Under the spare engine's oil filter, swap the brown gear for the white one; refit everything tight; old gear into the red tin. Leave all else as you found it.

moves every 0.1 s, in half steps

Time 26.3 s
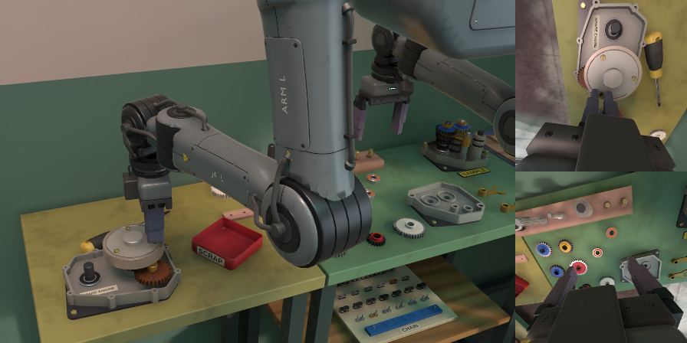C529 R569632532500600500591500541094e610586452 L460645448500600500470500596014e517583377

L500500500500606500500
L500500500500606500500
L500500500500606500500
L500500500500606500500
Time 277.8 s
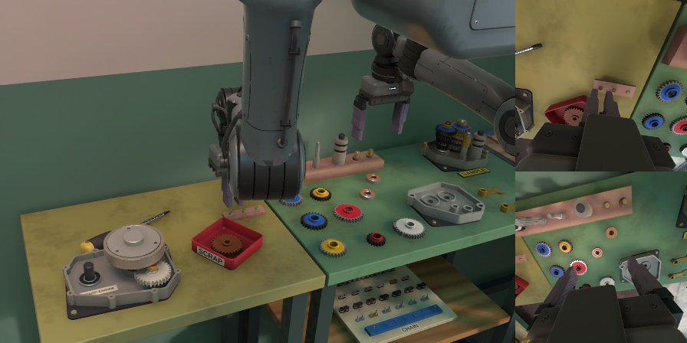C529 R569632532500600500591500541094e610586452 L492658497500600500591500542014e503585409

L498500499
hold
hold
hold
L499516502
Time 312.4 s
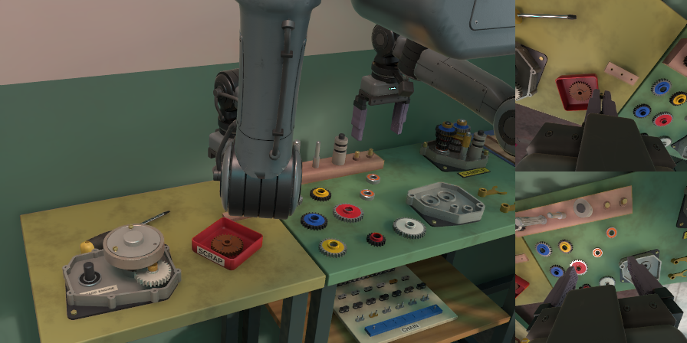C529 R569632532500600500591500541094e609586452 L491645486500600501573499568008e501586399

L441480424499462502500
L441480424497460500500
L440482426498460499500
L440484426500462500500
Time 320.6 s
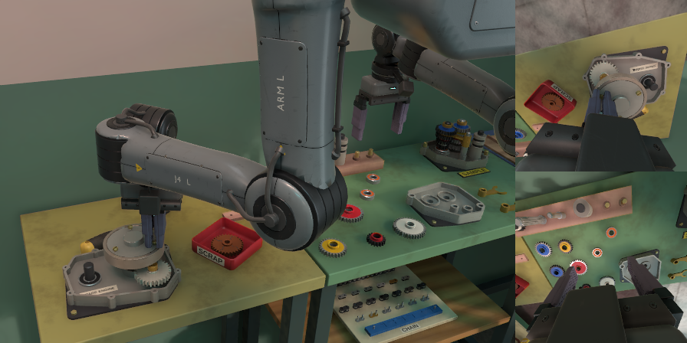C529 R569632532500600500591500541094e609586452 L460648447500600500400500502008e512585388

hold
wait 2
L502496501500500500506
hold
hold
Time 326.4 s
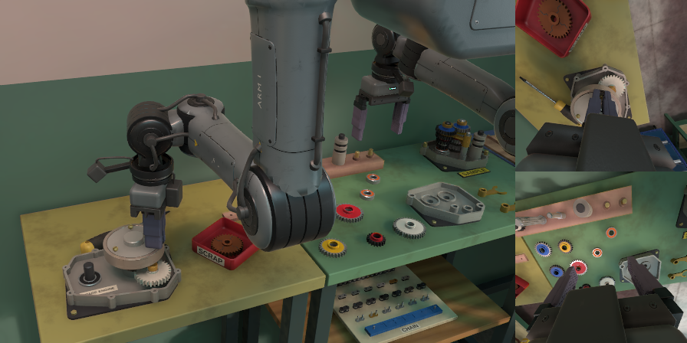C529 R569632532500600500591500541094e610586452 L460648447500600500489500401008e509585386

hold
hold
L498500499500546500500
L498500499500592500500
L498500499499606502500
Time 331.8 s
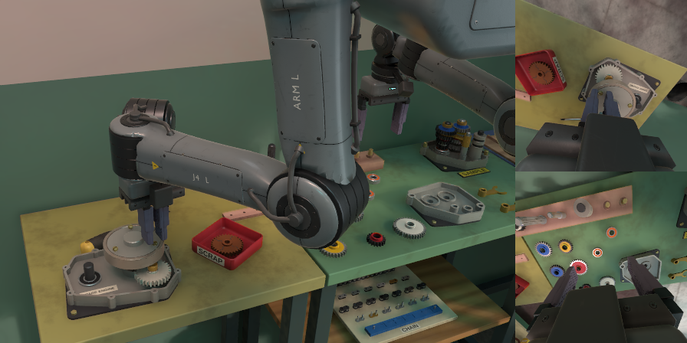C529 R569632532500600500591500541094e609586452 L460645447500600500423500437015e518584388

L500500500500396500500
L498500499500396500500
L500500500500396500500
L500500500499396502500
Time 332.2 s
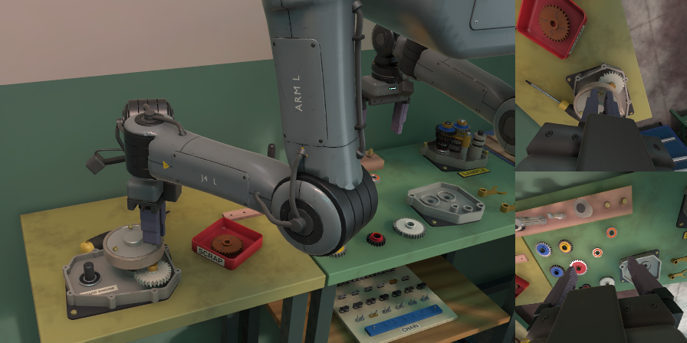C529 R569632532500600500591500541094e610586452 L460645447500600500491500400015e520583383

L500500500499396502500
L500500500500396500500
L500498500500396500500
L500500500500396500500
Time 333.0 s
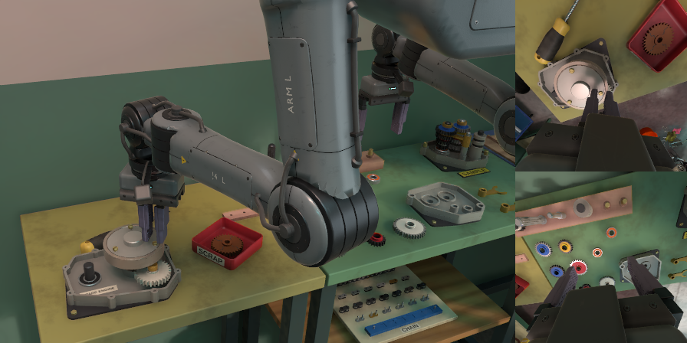C529 R569632532500600500591500541094e610586452 L460645447500600500600500494015e518583378

L498500499500396500500
L500500500500396500500
L502500501500396500500
L500500500500398500500
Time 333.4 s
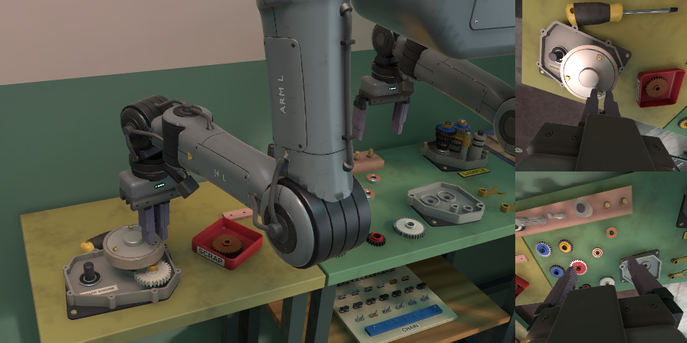C529 R569632532500600500591500541094e610586452 L460645447500600500574500567015e516583377

L500500500500396500500
L500500500500396500500
L499500502500396500500
L500500500500396500500
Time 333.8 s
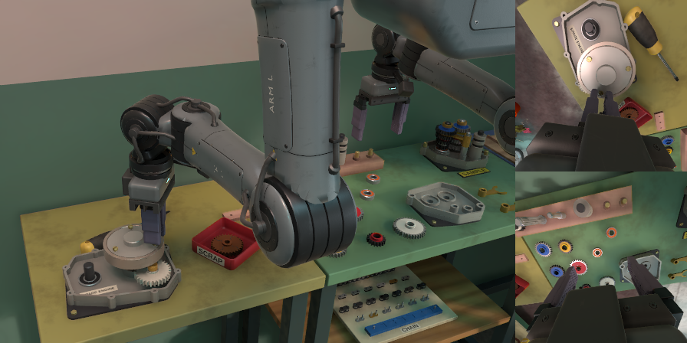C529 R569632532500600500591500541094e610586452 L460645447500600500514500599015e512583377

L500500500498396499500e470506511
L500500500498396499500
L499500502500396500500
L500500500500396500500
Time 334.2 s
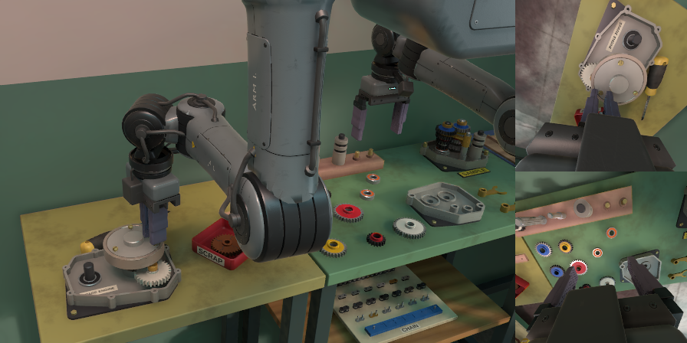C529 R569632532500600500591500541094e610585452 L460645447500600500431500572015e507584380

L501500498500396500500e489502505
L498500499500396500500e500500500
L500500500500396500500e500500500
L500500500500396500500e500500500
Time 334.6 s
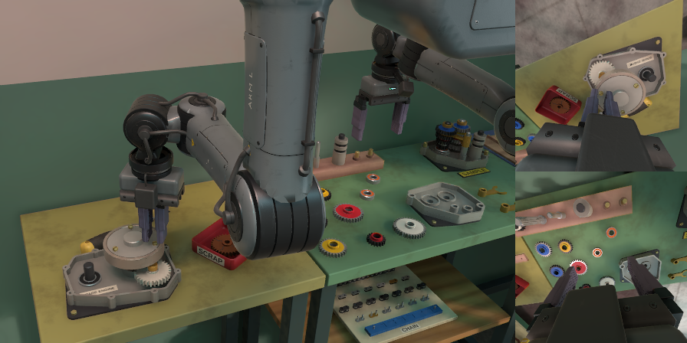C529 R569632532500600500591500541094e610585452 L460645447500600500400500501015e505584381

L500500500500396500500e500500500
L500500500500396500500e501500498
L500500500500396500500e498502499
L500500500500396500500e494502501
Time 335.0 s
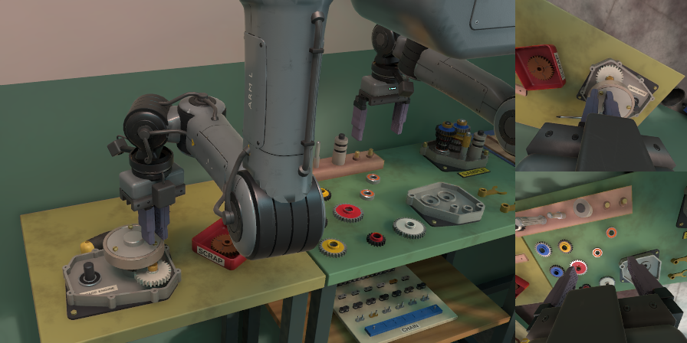C529 R569632532500600500591500541094e610586452 L460645447500600500422500437015e505585380

L500502500500398500500e495502507
L500510500500416500500
L500520500500438500486
L502516501500466500500
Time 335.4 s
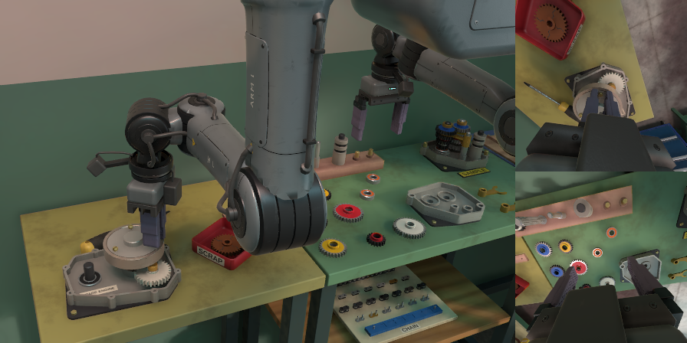C529 R569632532500600500591500541094e610586452 L460648447500600500485500401015e507585385

hold
L498500499
hold
hold
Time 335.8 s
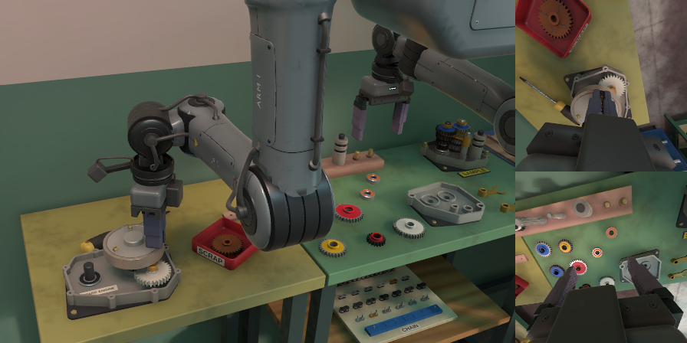C529 R569632532500600500591500541094e610586452 L460648447500600500489500401008e508585386

hold
hold
L497500500500546500500
L497500500500592500500
L498500499502606501500
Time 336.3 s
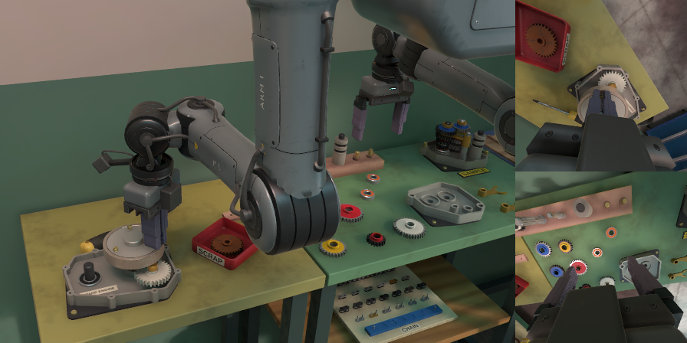C529 R569632532500600500591500541094e610586452 L460648447501600500448500415008e509585384

L498500499502608501500
L498500499499608502500
L498500499499608502500
L498500499502608501500
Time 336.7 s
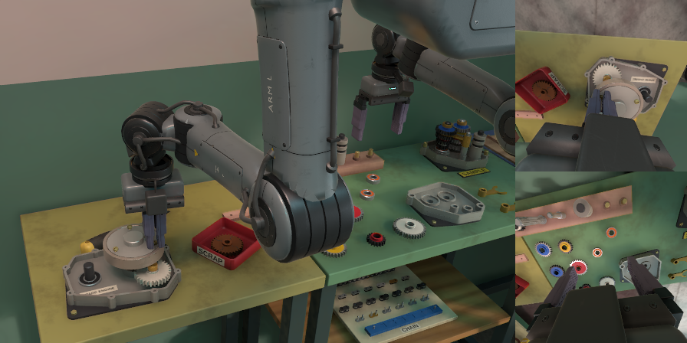C529 R569632532500600500591500541094e610586452 L460648447500600500402500480008e512584380

L500500500502608501500
L500500500500606500500
L500500500500606500500
L500500500500606500500
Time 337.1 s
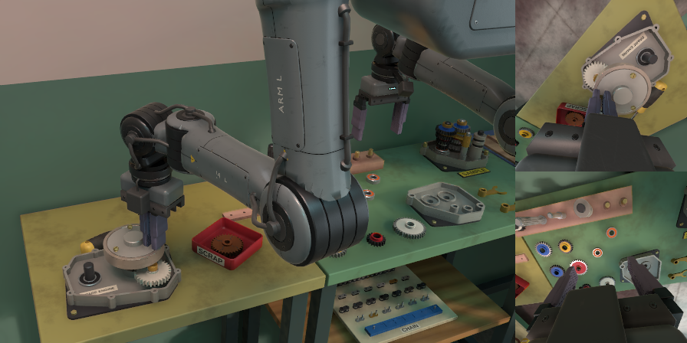C529 R569632532500600500591500541094e609586452 L460648447500600500419500558008e516583378

L502500501500608500500
L502500501500608500500
L502500501500608500500
L503500500500606500500
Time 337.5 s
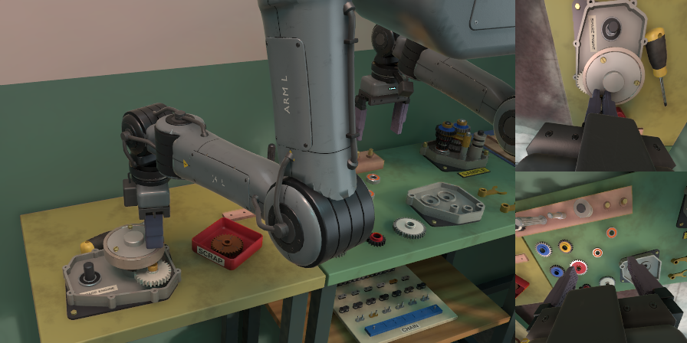C529 R569632532500600500591500541094e609586452 L459648447499600500487500599008e517583377

L503500500500606500500
L503500500498606499500
L503500500498608499500
L503500500500608500500e502504518
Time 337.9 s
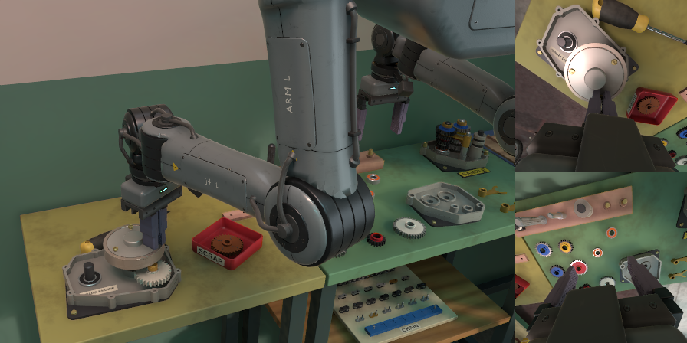C529 R569632532500600500591500541094e610586452 L459648447499600500564500577008e517583378

L503500500500606500500
L503500500498606499500
L503500500498606499500
L501500498500608500500
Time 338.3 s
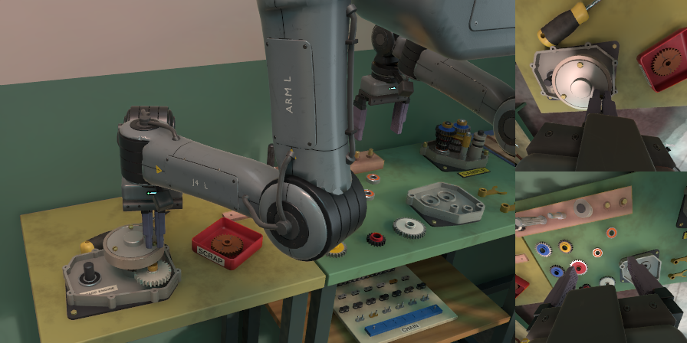C529 R569632532500600500591500541094e609586452 L460648447500600500600500506008e516584382

L501500498500608500500
L501500498498606499500
L501500498499606502500
L498500499499608502500e484502509
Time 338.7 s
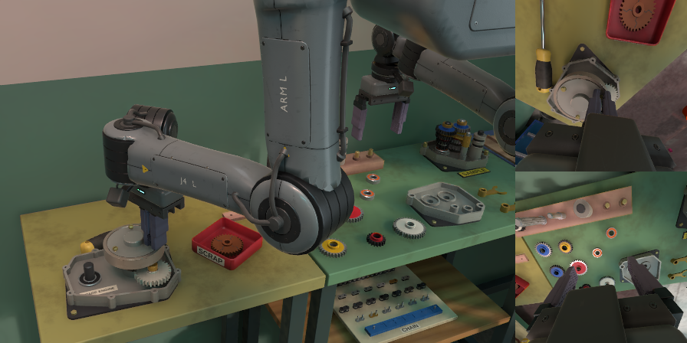C529 R569632532500600500591500541094e609586452 L460649447500600500572501431008e513585386

L498500499500608500500e494500505
L498500499500606500500e497500500
L497500500500606500500e498500499
L497500500500606500500e498500499
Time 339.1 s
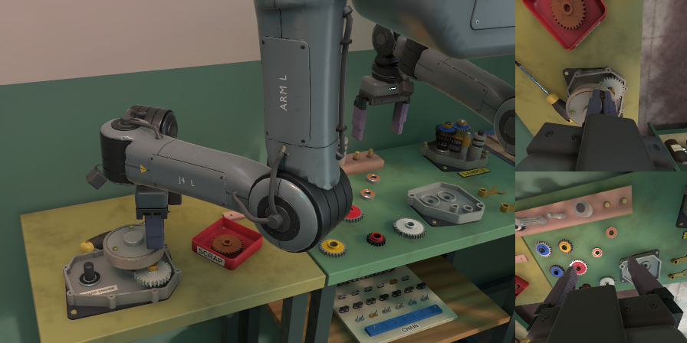C529 R569632532500600500591500541094e610585452 L460649446500600500500500400008e513585387

L497500500502608501500e497502498
L497500500502608501500e497502498
L497500500500608500500e498500496
L498500503500606500500e496500495
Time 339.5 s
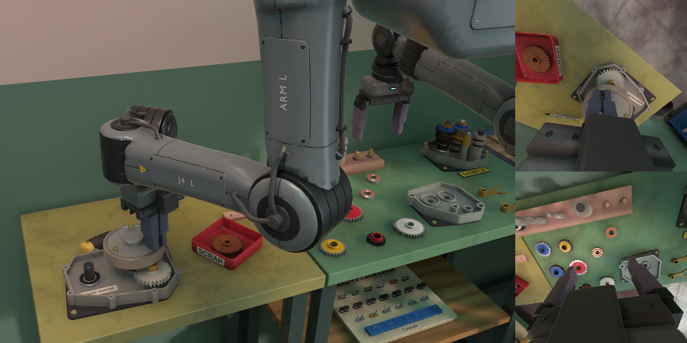C529 R569632532500600500591500541094e610585452 L460649446500600500427500432008e513585387

L498500503502608501500e494502498
L498500503502608501500e493502503
L500500503502602501510
L500500503500564500506
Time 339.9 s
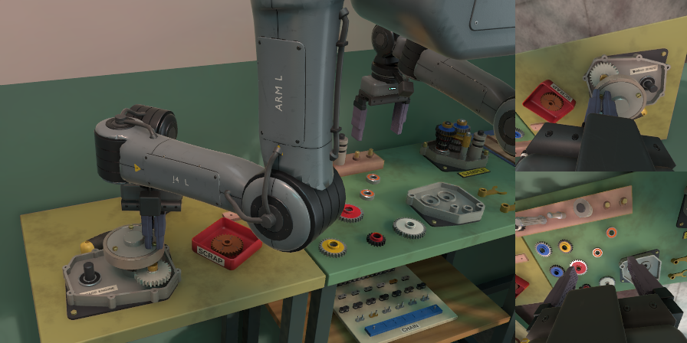C529 R569632532500600500591500541094e610586452 L460649446500600500400500501008e511585388

L500500503500522500500
hold
L500500497
hold
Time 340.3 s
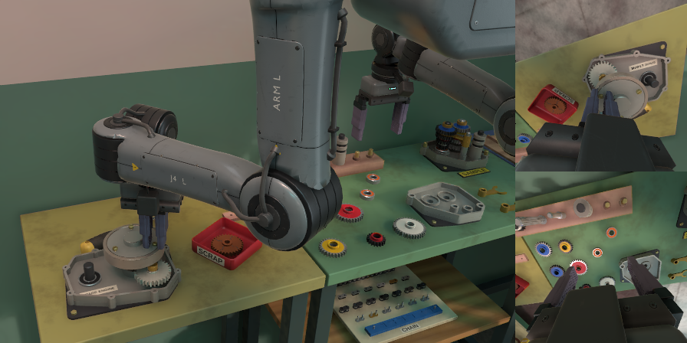C529 R569632532500600500591500541094e610586452 L460649447500600500400500504014e510585388

hold
hold
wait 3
L499486502e530498516
L500476500500494500500e548496529
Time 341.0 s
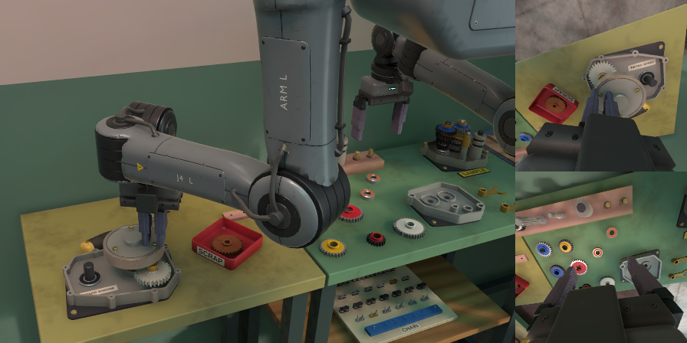C529 R569632532500600500591500541094e610586452 L460647447500600500400500503014e513585390

L503482500500454500500e534496514
L498490499500412500500e517496490
L497496498500394500500
L498500499500390500500
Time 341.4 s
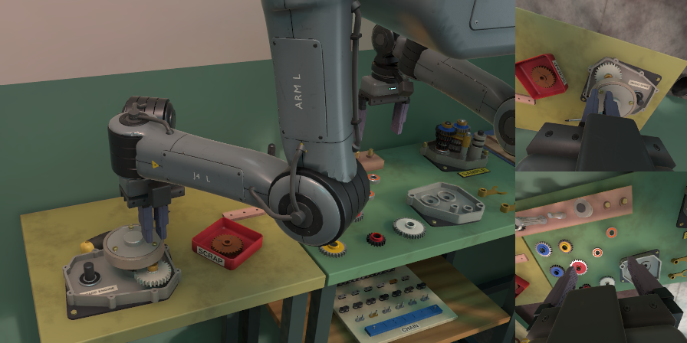C529 R569632532500600500591500541094e609586452 L460645447500600500418500442014e519584390

L497502498500390500500
L496500499500390500500
L494498498500390500500
L491500499500392500500
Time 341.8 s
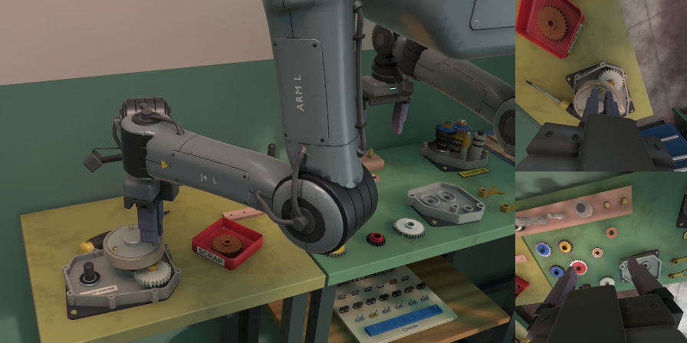C529 R569632532500600500591500541094e610586452 L458645446500600500489500401014e520584385

L490500498500392500500
L488500496499390502500
L488500496499390502500
L486500495500392500500
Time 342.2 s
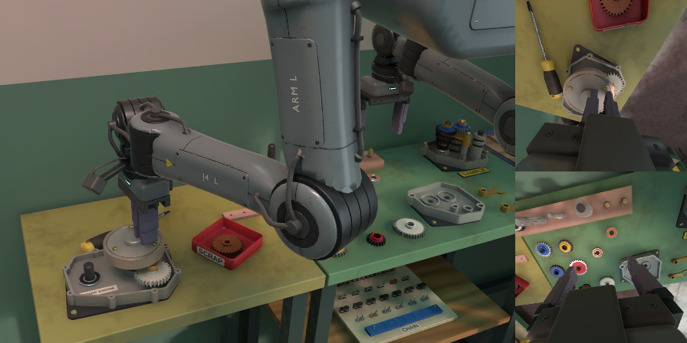C529 R569632532500600500591500541094e610586452 L456645445500600500566500425014e519583382

L486500495500390500500
L486500495500390500500
L485500494500392500500
L483500496500392500500
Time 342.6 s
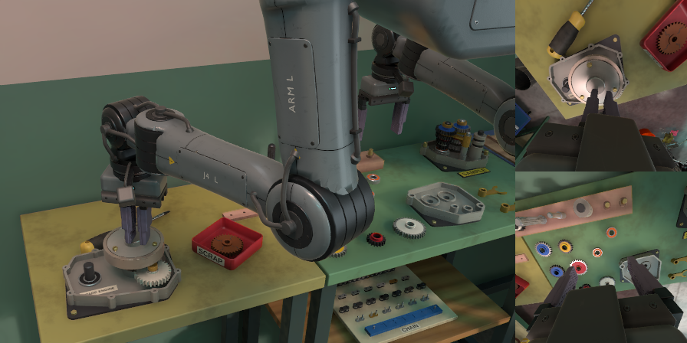C529 R569632532500600500591500541094e610586452 L453645444500600500599500488014e518583381

L483500496500390500500
L483500496500390500500
L485500494500392500500
L485500494500390500500
